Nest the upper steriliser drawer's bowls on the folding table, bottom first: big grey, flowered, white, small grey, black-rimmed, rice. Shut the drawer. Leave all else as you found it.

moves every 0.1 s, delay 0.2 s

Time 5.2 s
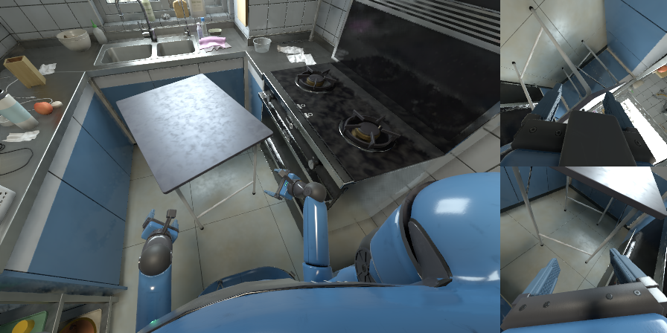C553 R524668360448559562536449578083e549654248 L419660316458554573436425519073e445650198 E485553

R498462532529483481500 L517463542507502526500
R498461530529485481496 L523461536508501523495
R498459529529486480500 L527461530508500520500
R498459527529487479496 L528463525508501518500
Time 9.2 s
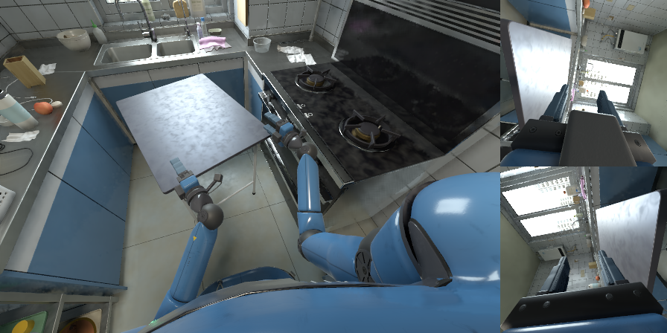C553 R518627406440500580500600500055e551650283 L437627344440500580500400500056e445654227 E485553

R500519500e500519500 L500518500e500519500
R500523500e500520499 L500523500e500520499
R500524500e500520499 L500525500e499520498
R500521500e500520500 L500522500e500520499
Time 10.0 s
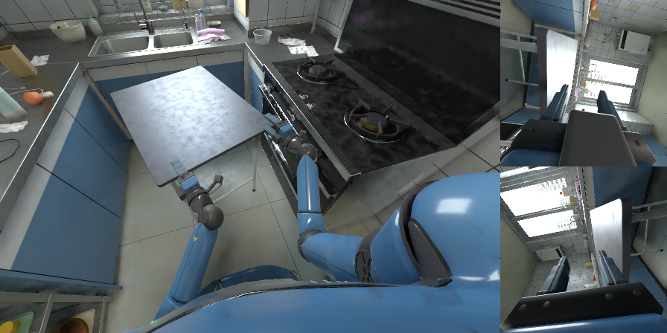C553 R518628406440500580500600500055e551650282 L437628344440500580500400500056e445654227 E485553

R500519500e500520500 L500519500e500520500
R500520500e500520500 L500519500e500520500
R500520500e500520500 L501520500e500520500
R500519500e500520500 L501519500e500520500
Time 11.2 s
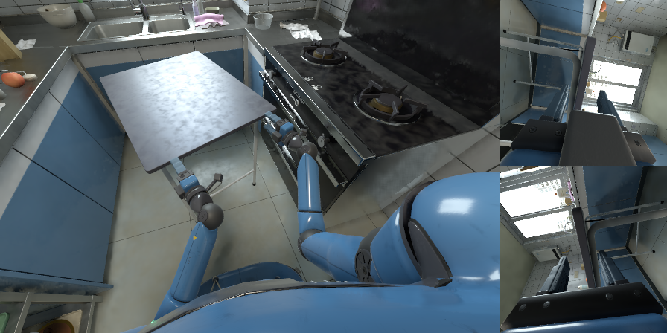C553 R519627406440500580500600500055e551650283 L437627344440500580500400500056e445654227 E485553

R498500501 L498500501
R491501506 L491500506
R483502511500500500496 L483501512500501500496
R480502517 L480502518
R482500521499500500492 L481501522500500500491
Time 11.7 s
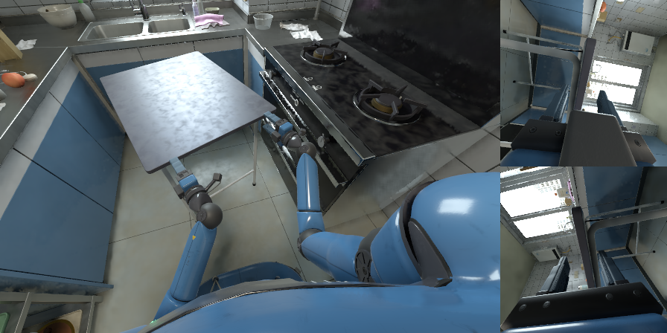C553 R516627408440500580500600500055e549649285 L434627346440500580500400500056e445654228 E485553

R483500523 L482500523
R483500522500500500490 L483500522500500499492
R485499519 L485500520
R488499515 L488499516
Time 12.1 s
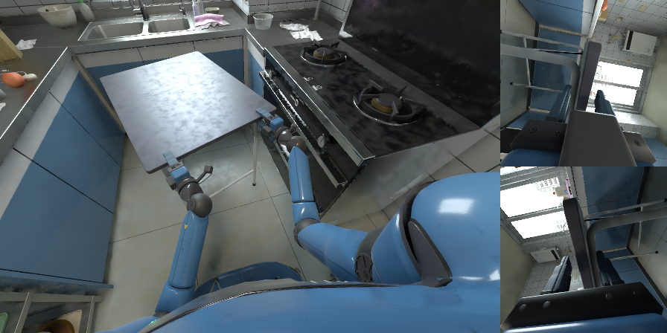C553 R508627417440500580500600500045e547645294 L426627356440500580500400500044e447654236 E485553

R494500509 L493499508
L498500502
hold
R500499499500500500460 L500500499500500500460
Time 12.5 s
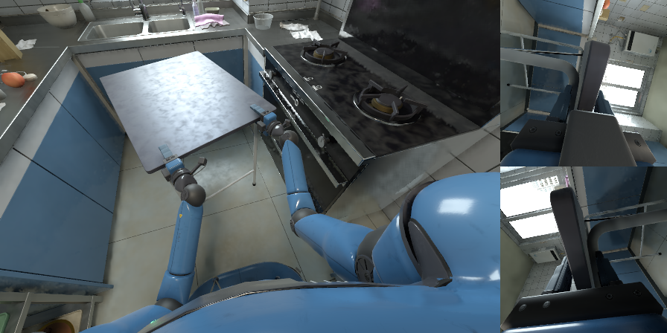C553 R504627423440500580500600500045e546643298 L421627361440500580499400500044e447654239 E485553

R500500500500500500460 L500500500500500500460
R500500500500500500460 L500500500500500500460
L500499500500500500461
hold
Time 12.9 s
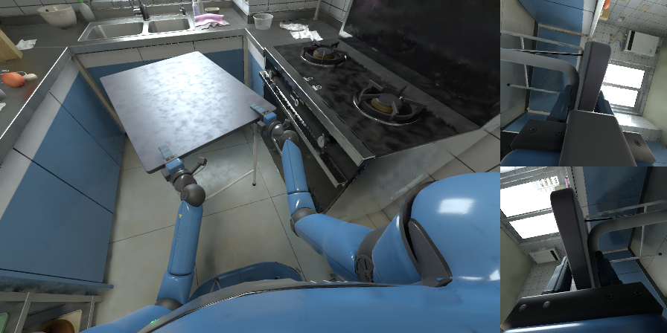C553 R504627423440500580500600500044e546643298 L421627361440500580499400500025e447654240 E485553

R500499499500500500471
L500499500500500500500
hold
hold
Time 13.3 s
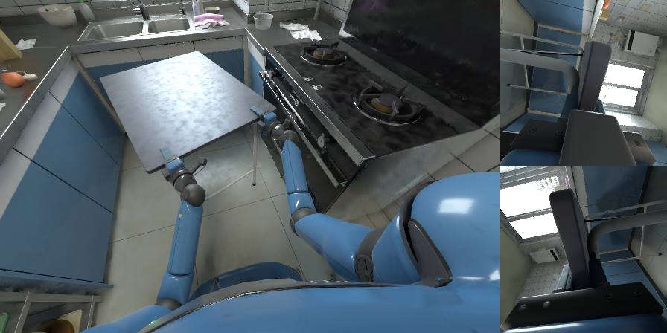C553 R504627423440500580500600500023e546643298 L421627361440500580500400500023e447654239 E485553

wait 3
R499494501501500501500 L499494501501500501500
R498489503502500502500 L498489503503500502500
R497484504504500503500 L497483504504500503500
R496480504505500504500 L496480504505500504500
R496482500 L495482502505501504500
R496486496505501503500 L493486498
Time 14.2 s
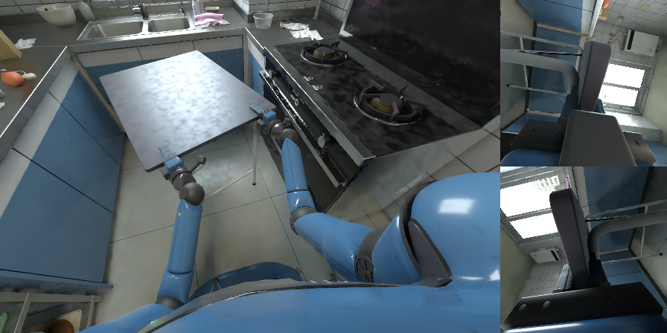C554 R503625423440499580499600501023e546642298 L421625362440499580501400499023e447653240 E485553

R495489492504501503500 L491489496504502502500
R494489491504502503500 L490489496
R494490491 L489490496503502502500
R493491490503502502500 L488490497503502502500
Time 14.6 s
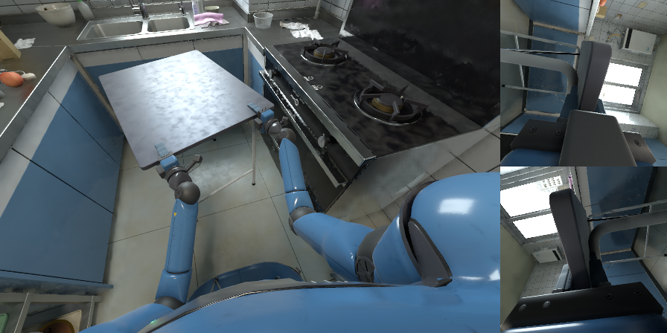C554 R500624422441497581498600502024e544643297 L417624362442497581502400498024e446653239 E485553

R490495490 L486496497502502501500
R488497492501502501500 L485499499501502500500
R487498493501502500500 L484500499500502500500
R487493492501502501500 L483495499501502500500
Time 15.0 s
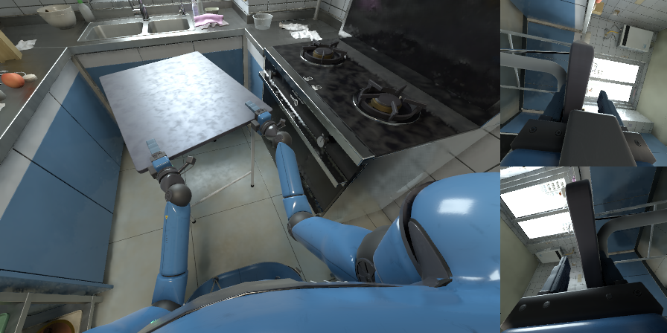C553 R497623419444495583497600504046e543645294 L412623362445495583503400496050e445654238 E485553

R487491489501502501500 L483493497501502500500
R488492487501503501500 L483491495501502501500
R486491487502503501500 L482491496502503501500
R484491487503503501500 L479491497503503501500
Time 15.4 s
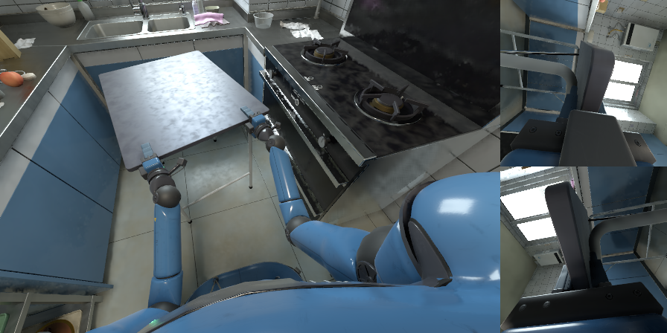C554 R492624415447497585498600503025e541646290 L405624361448497585502400497025e444654236 E485553

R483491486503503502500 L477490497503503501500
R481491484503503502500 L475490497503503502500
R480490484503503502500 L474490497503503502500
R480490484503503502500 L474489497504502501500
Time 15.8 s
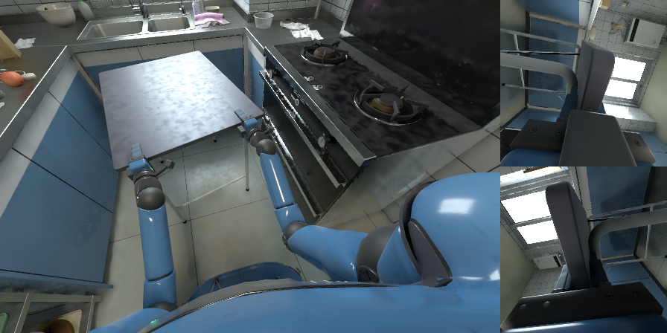C554 R485624411452498588499600502024e538647286 L395624361454498589501400498024e442654237 E485553

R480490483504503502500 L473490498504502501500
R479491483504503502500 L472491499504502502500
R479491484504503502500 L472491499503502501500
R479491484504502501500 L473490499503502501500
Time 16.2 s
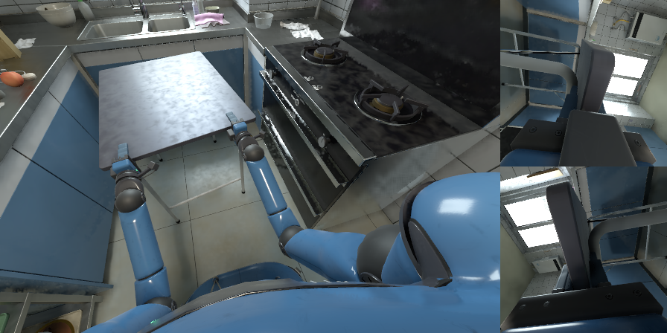C554 R477624406459498591499600502024e535648283 L384624362460497591501400498025e439653240 E485553

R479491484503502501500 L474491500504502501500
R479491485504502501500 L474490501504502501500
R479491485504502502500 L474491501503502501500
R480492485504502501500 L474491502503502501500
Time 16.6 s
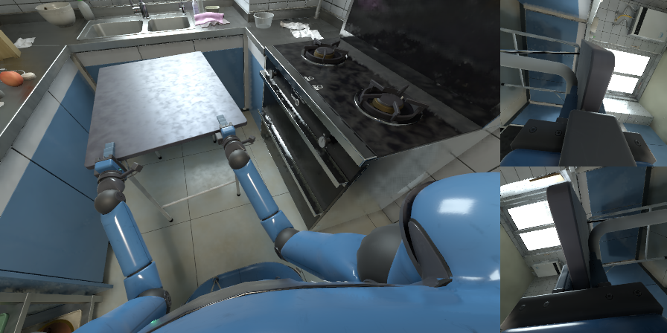C554 R468624401464498593499600502024e531648282 L372624363465497594501400497025e434652244 E485553

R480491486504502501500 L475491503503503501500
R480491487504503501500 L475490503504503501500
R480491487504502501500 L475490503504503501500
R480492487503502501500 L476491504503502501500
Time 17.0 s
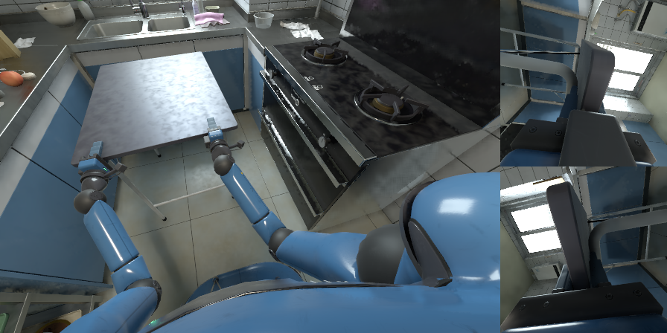C554 R458624397470497595499600503025e526646282 L361624365471497596501400497025e426649249 E485553

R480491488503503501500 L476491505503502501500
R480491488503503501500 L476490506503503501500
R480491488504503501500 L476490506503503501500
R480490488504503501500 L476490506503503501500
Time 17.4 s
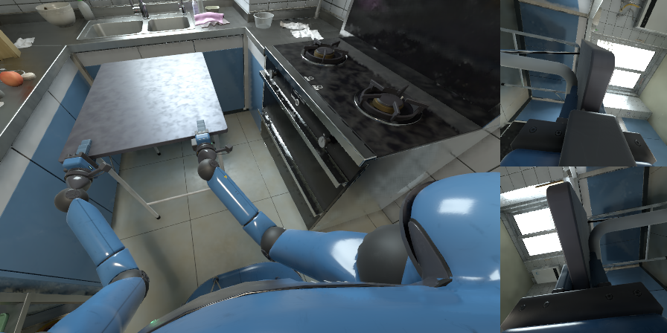C554 R449624393476497597499600503024e520644282 L349624367477497597501400497025e418645254 E485553

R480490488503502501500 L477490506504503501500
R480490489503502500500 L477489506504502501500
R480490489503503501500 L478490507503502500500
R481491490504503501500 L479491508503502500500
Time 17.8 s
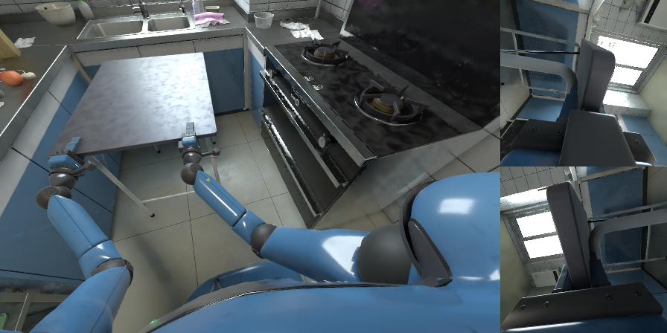C554 R439624390482497598499600503025e512640284 L338624371483497599501400497025e407638260 E485553

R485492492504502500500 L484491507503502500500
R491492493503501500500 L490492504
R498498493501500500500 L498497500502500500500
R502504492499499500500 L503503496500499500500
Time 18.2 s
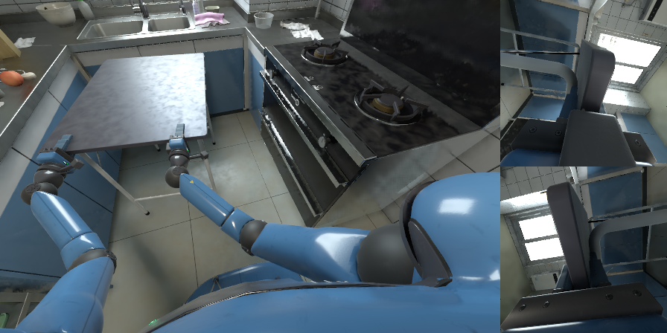C554 R432624388487497599500600503025e505636284 L330624373487497599500400497025e400632264 E485553

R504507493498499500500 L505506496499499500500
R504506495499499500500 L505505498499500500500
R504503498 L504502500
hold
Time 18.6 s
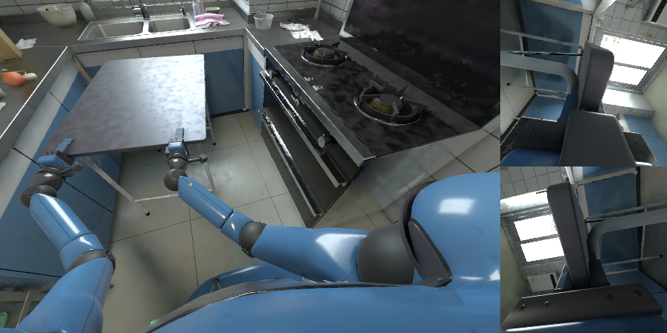C553 R432627386486500599500600500023e506637284 L330627372487500599500400500023e400633263 E485553

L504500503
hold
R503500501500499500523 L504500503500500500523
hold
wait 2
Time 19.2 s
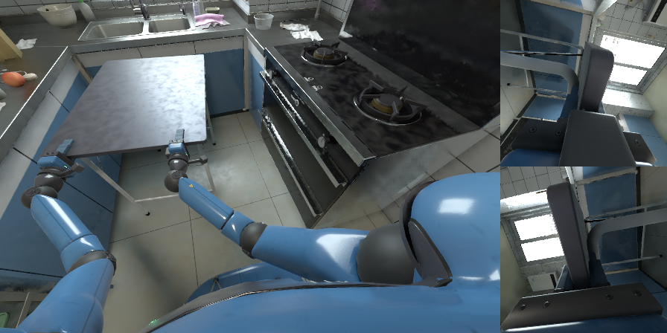C553 R432627386486500599500600500023e506638284 L330627372486500599500400500023e400633264 E485553

R501504501
hold
hold
hold
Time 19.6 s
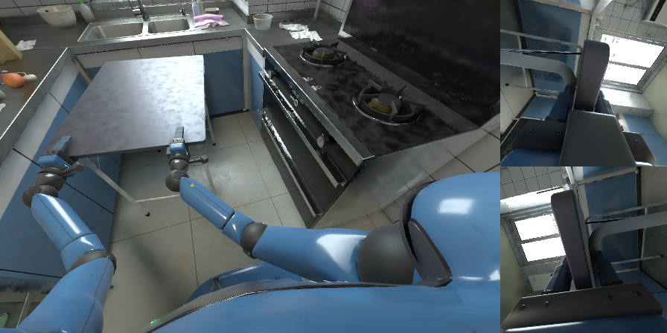C553 R432627387485500599500600500046e506638284 L330626372486499599501400500045e400633264 E485553

hold
hold
hold
hold
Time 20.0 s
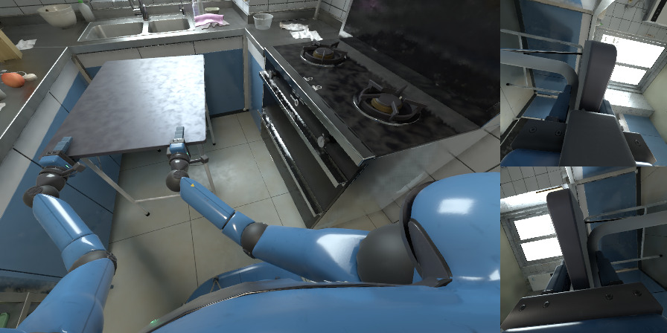C553 R432628387485500599500600500046e506638284 L330627373486500599500400500045e400633264 E485553

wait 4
B497501501
B488504503
B476507505
B463511508
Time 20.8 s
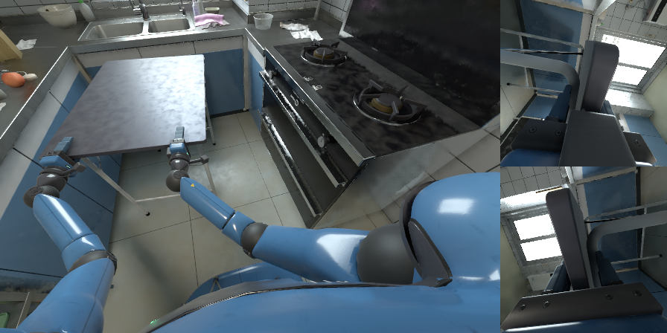C554 R432628387485500599500600500046e506638282 L331628372486500599500400500046e400633262 E485553

B453514510
B447515511
B443516512
L501499499 B441517513
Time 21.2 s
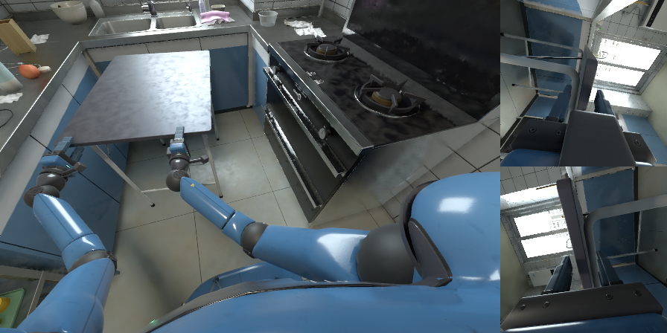C553 R432628387485500599500600500046e506638281 L331628373486500599500400500046e400633260 E485553

B442517512
B447515511
B454513510
B464511508
